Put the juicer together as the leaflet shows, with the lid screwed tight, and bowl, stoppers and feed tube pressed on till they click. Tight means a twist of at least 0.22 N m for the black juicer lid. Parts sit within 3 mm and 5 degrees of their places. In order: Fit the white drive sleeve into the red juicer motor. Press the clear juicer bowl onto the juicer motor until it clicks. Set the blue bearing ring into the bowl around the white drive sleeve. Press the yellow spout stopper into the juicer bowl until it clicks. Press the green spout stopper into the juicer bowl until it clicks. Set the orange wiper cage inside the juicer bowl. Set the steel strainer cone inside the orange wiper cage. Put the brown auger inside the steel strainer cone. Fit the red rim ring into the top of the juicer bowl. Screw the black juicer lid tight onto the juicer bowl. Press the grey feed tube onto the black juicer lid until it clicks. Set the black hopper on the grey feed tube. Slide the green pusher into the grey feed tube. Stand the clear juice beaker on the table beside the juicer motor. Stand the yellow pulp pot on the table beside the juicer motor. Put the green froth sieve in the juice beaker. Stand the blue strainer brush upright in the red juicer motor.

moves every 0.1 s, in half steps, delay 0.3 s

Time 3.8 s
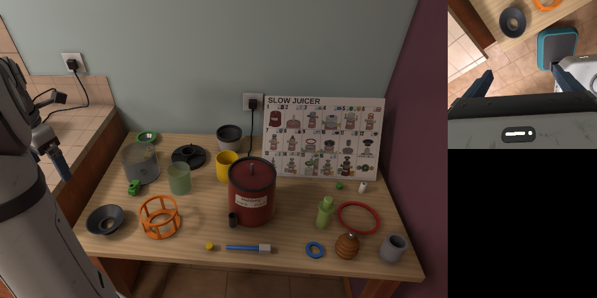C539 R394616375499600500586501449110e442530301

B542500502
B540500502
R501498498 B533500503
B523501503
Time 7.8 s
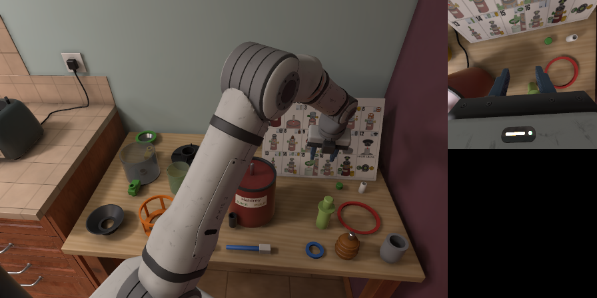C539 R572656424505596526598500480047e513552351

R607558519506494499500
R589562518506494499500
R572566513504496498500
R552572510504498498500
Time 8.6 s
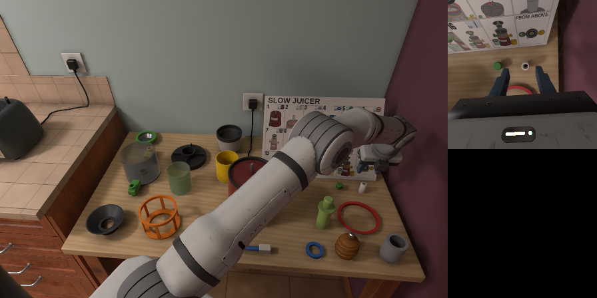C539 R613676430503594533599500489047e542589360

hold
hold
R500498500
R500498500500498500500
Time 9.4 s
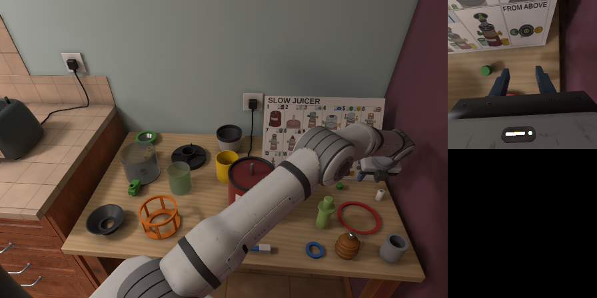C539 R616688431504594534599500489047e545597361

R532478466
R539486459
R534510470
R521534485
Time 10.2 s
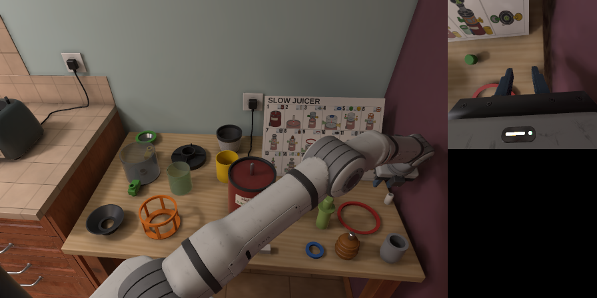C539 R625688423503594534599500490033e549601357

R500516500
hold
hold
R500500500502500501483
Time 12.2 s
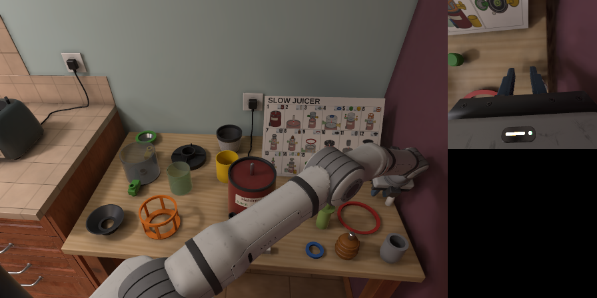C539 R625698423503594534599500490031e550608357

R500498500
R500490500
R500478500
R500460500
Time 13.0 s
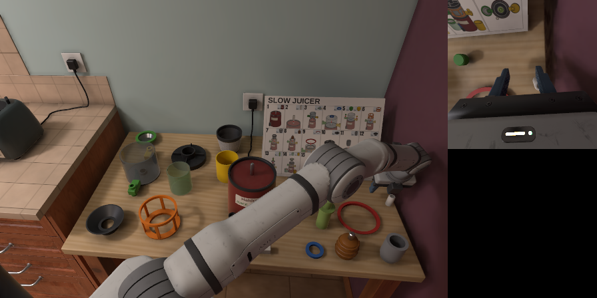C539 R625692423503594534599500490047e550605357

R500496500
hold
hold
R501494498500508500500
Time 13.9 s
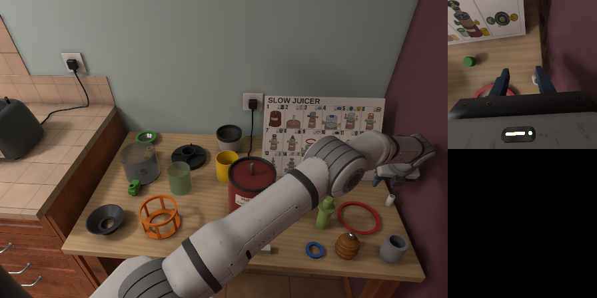C539 R625686423505594534599501483047e548599356

R513494485500578500500
R513494482500580500500
R513494485500578500500
R513498485500576500500
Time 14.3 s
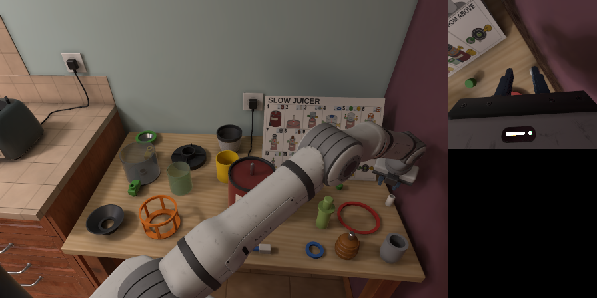C539 R628684420521594528579500439033e545592357

R512502487500566500500
R509506487500554500500
R506520492500534500500
R506532495500518500500
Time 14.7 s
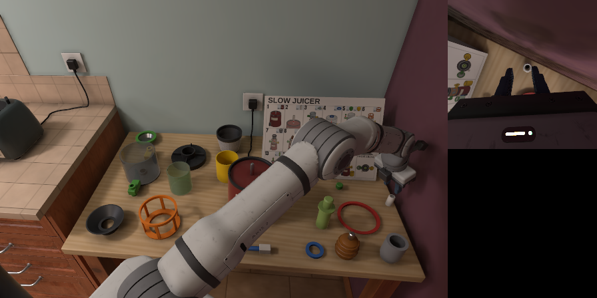C539 R631683417532594512534501406033e543592360

R504546498
R503552500
R502548501
R500534500500500500483
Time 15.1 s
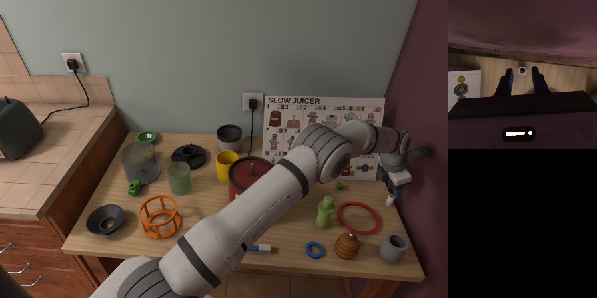C539 R632687415534594503507501400033e544597362

R498518499
R500504500
hold
hold
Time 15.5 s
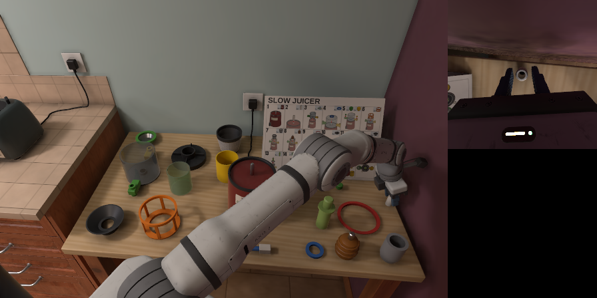C539 R633697415534594503507500400033e545603363

hold
hold
R500500500500500500494
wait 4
R498482499
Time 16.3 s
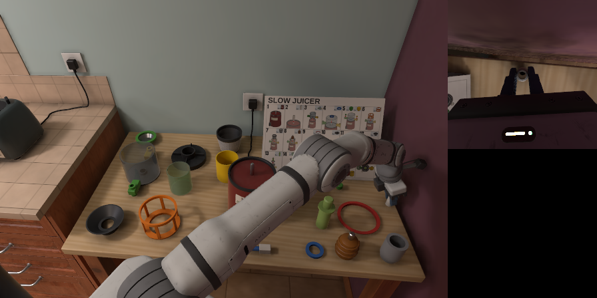C539 R633698415534594503507500400020e545604363

R494466498
R481456499500494500500
R463458500500488500500
R433450501500478500500
R402442498500468500500
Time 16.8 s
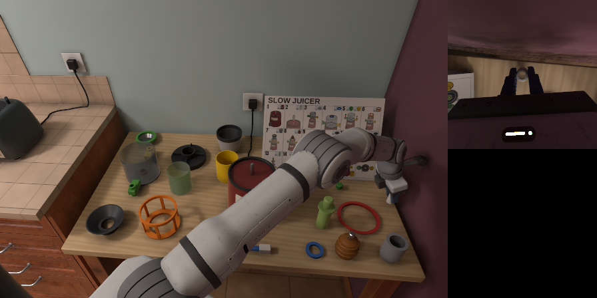C539 R632693415534594503507501400020e545601363

R384436497500460500500
R378438498499458502500
R378440498499458502500
R377442499499458502500
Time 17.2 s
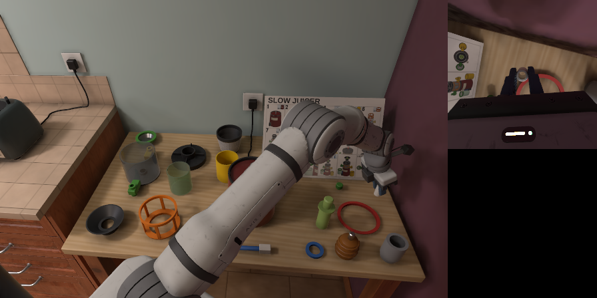C539 R616682415534594509526501403020e537582360

R375442498499456502500
R375442498499456502500
R375440498499456502500
R375440498499458502500
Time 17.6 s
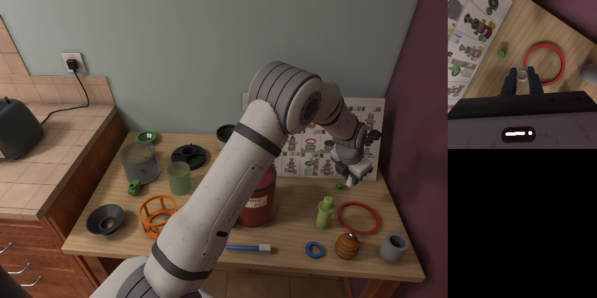C539 R590670415530594519554500416020e521560355

R375442498499458502500
R375442498499456502500
R375442498500456503500
R375442498500456503500
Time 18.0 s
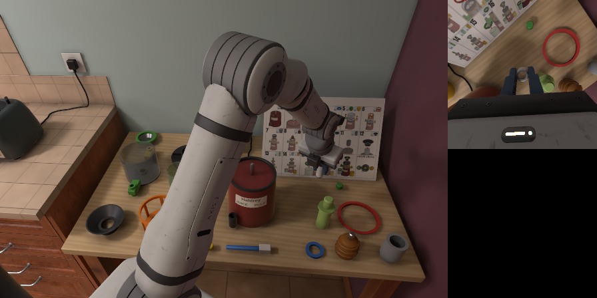C539 R563657414523594526577499436020e505545346

R378446498499456502500
R381452497499458502500
R397466499500464503500
R417480499500472503500
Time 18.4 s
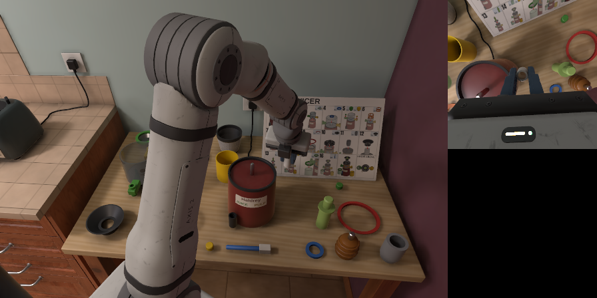C539 R537646413513594532593499464020e489535336

R450500501500482500500
R476512502500492500500
R492512501
hold
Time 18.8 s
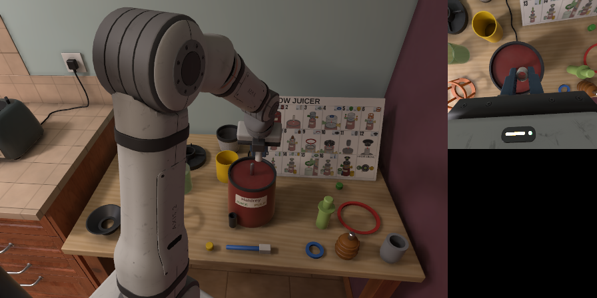C539 R517640413505594534599500487020e479531327

hold
hold
hold
hold
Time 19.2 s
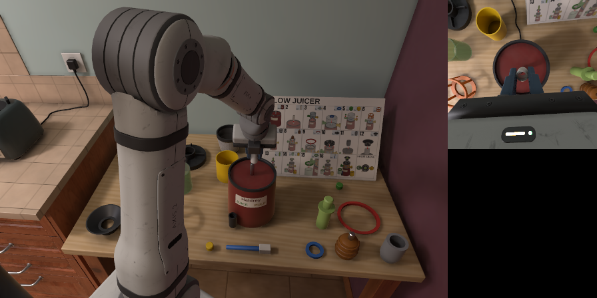C539 R515642413504594534599500489020e479531327

R496506502500498500500
R492512504
R493516502
R497520500
R500526500
R500532500
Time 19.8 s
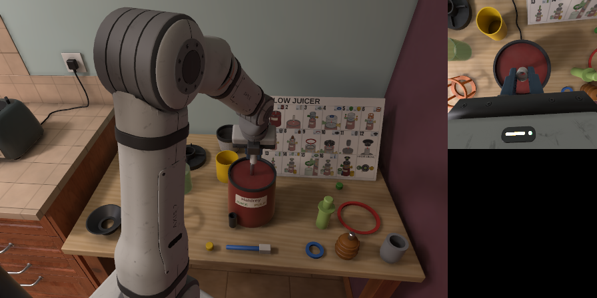C539 R515643413504594534599500489020e479531328

R502540501
R502542501
R502534501
R500524503
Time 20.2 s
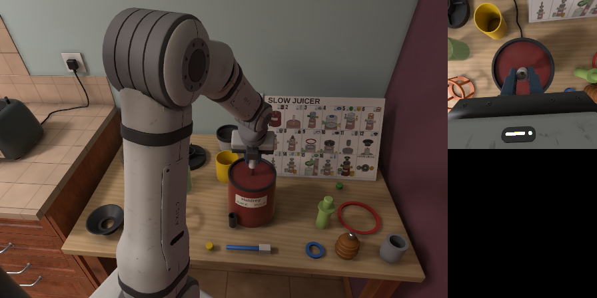C539 R514648413504594534599500489020e480532331

hold
hold
hold
R500500500
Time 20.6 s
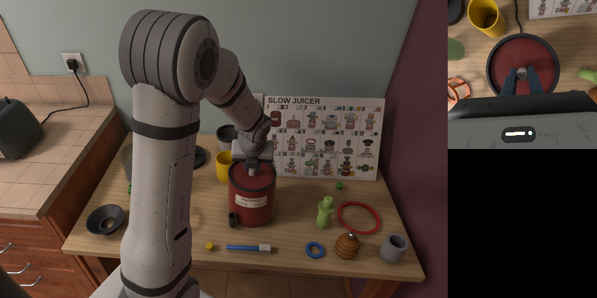C539 R514655413504594534599500489020e483534335

hold
hold
hold
R500500500500500500513
hold
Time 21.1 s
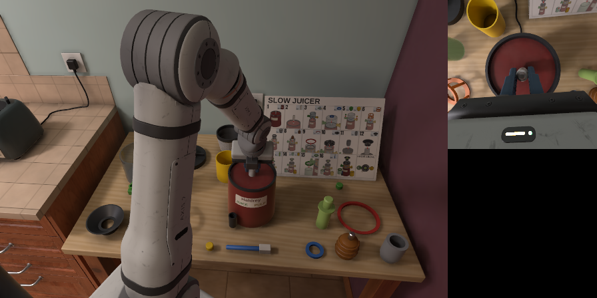C539 R514655413504594534599500489020e483534336

hold
hold
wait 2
R500494500
R502478501
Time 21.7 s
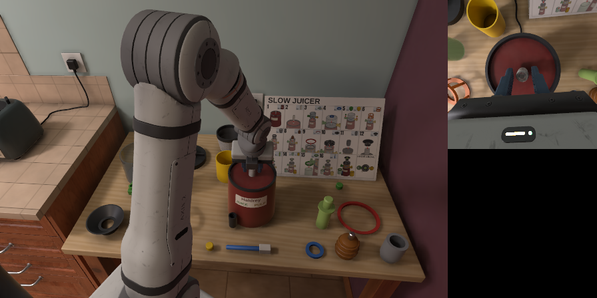C539 R514655413504594534599500489033e483534336

R500454503
R499428502
R484422505499500502500
R457436518496496502500
R426462533492492501540
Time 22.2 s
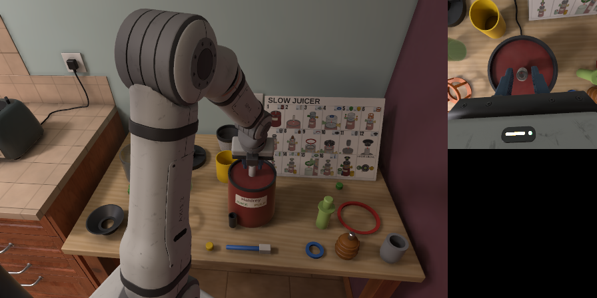C539 R514651413504594534599500489033e481533333

R400490546490490500540
R385512550490490500540
R381526552489488502540
R383532551489488502540
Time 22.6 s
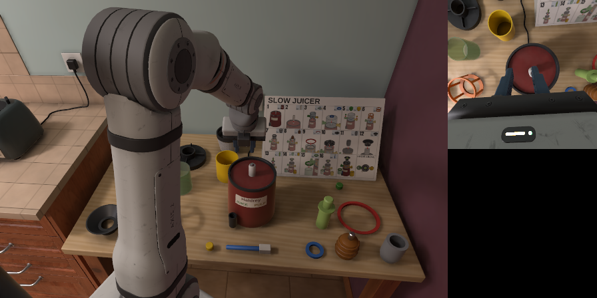C539 R506638417502595532600500492033e476530327

R383536551489488502500
R383536551490488500500
R383538551490488500500
R385538550490488500500
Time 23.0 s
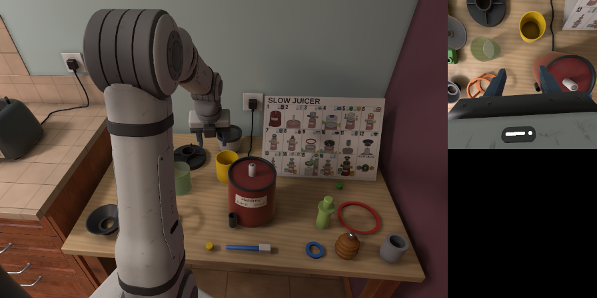C539 R485641426500597525600500499060e471533338

R385538550489490502500
R385538550488490499500
R386538551488488499500
R386538551490488500500
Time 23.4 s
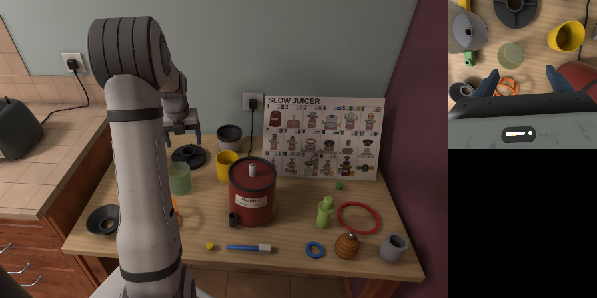C539 R457649439499599516600500509086e463540353

R390540549490490500500
R398542545491490499500
R413542538493490500500
R432536529494492501500
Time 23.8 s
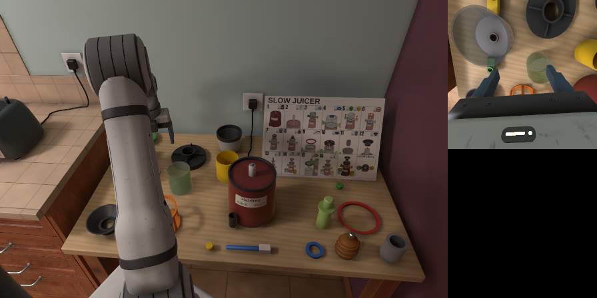C539 R433657450499600507599500517086e452551368

R459530519497496500500
R479522509
R493510502
hold
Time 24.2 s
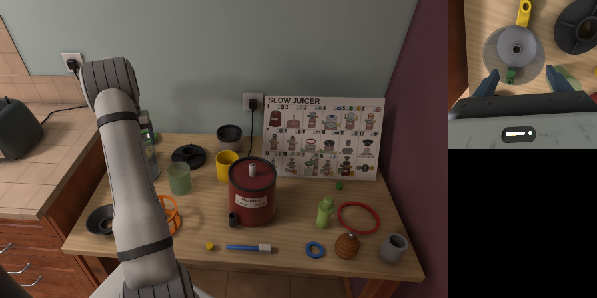C539 R414666458500600500597500523086e441566379

hold
R500500500
hold
R500508500
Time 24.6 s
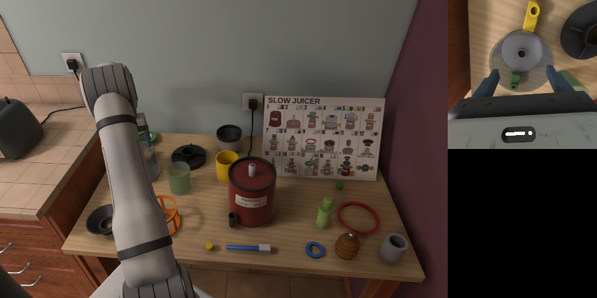C539 R411669459500600500597500524086e440569381

R500520497500498500504
R500536497
R498544499
R498540499
R498528499
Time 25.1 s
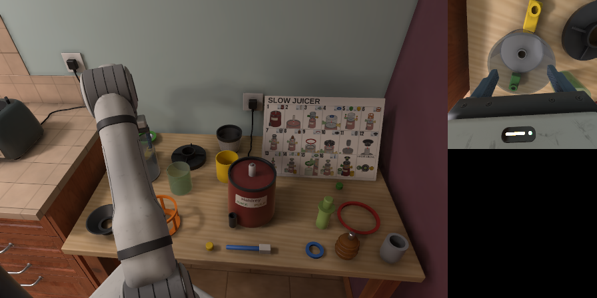C539 R411671459499600500597500524090e439569382

R500514500
R500508500500500500520
hold
R500502500
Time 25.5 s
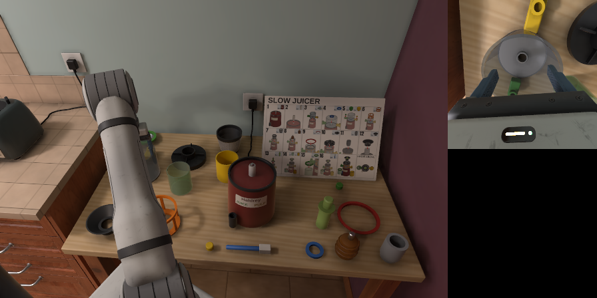C539 R411679459500600500597500524090e438573384

hold
hold
hold
hold
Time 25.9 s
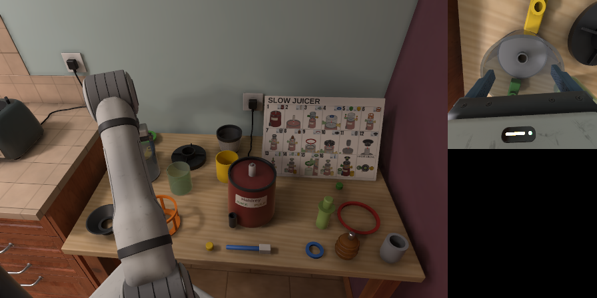C539 R411680459500600500597500524104e438573384

hold
R500484500
R501464498
R507428498500504500500
R516400492500508500500
R532386486500514500500
R549388477500520500500
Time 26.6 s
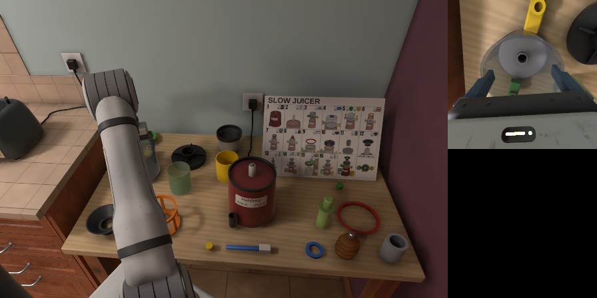C539 R411677459500600500597500524105e439572383

R568398471500528500500
R580408464500536500500
R592424458500540500500
R600436454500544500500
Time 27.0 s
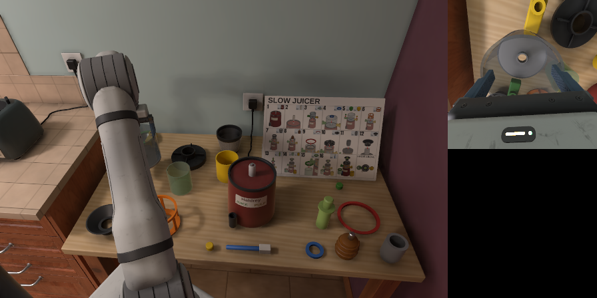C539 R417655456500600500599500515105e444560375

R606446453500546500500
R609452453500548500500
R610458451500548500500
R611458450500548500500
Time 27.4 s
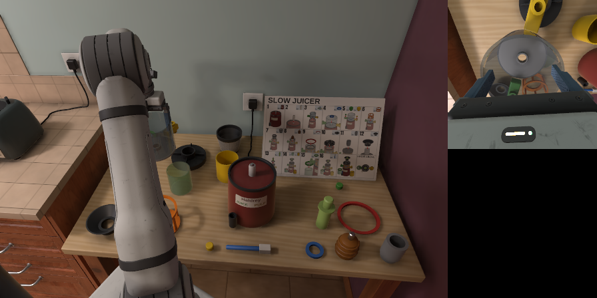C539 R436639447499600500599501486105e455547363

R611458450500548500500
R611458450498548499500
R611460450498548499500
R610460451500548500500
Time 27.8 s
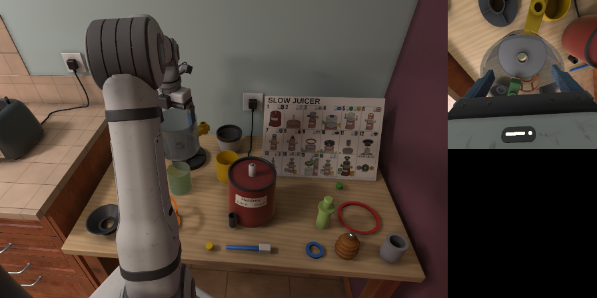C539 R459630437499600500588501453105e465538350

R613462451500548500500
R613466451501548498500
R609474453500546497500
R602486455498544499500
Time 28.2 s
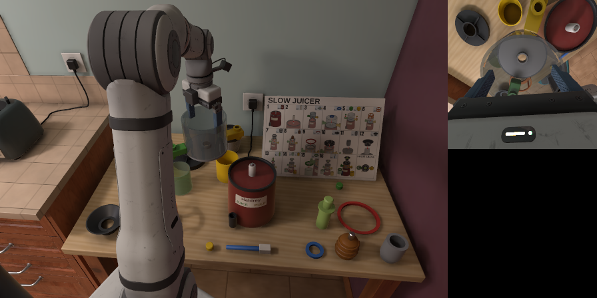C539 R482622426499600500566501425105e472534339

R586508464500538500500
R567526472500528500500
R539532484500516500500
R515528493
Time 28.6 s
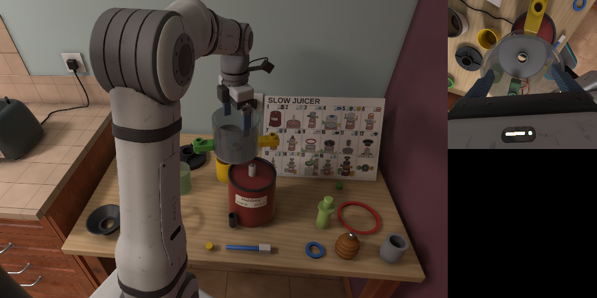C539 R505617416499600500538501407105e476532332

R503516500
R500504500
hold
hold
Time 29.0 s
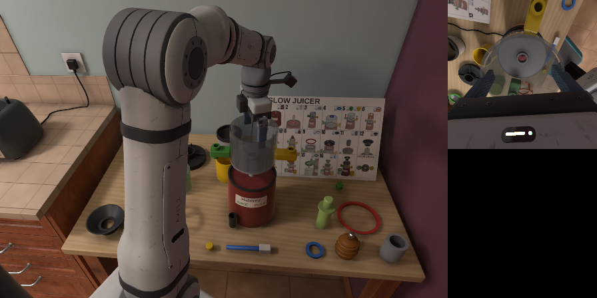C539 R514623412499600501524501403105e479532332

R498504499500500497500
R497512498
R496516499
R498518499
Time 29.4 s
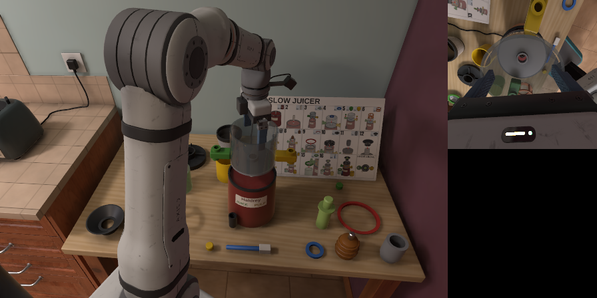C539 R514624412499600501524501403105e479532333

R500520500
R500522500
R500526500
R500532500
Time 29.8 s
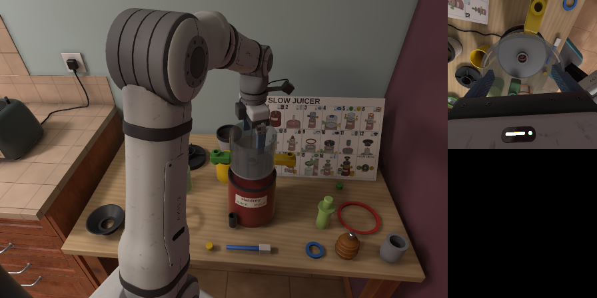C539 R514628412500600500524500403105e479533333

R500530500
R498524499
R500518497
R500518497
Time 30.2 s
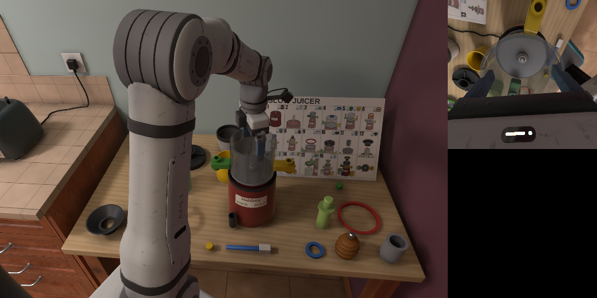C539 R514634412500600500524500403105e481533336

R500518500
R500524500
R500526500
hold
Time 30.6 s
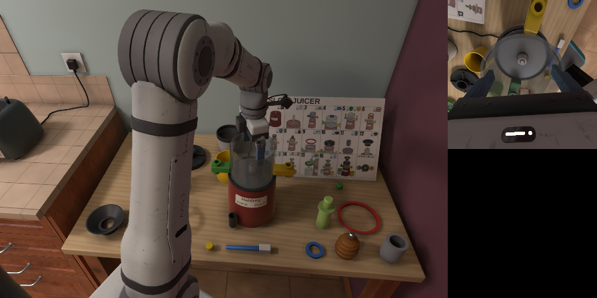C539 R514637412500600501524501403105e481534337

hold
R498516499
R498508499
R498500499
R498494499
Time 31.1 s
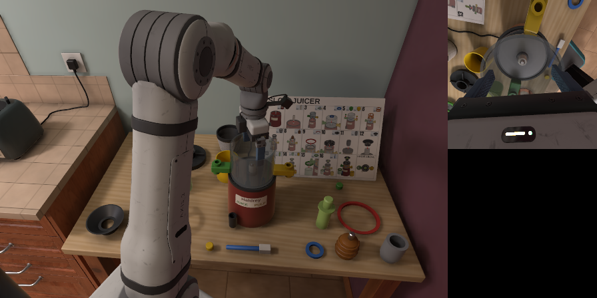C539 R514638412500600500524500403105e482534338

R498492499
hold
hold
R498492499500500500490
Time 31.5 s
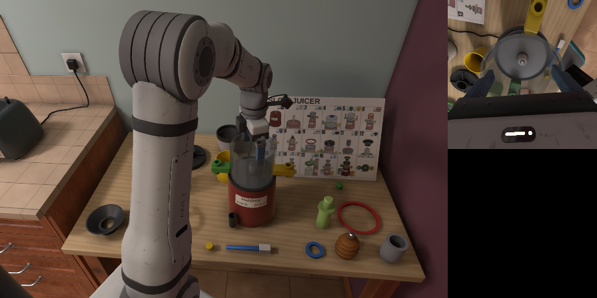C539 R514638412500600500524500403105e481534337

R498492499500500500490
R498492499500500500490
hold
hold
hold
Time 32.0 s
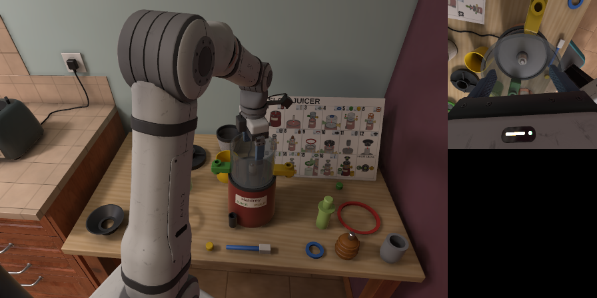C539 R514637412500600501524501403095e481534337

R501492498
R501476498
R502452497
R505428494
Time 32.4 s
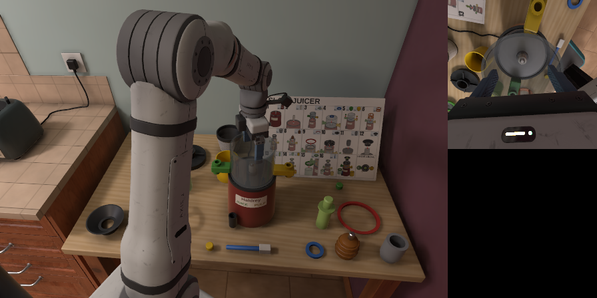C539 R514636412500600500524500403091e481534337

R519426477501496498500
R541444451500490500500
R564470426500484500481
R579494412500480500500
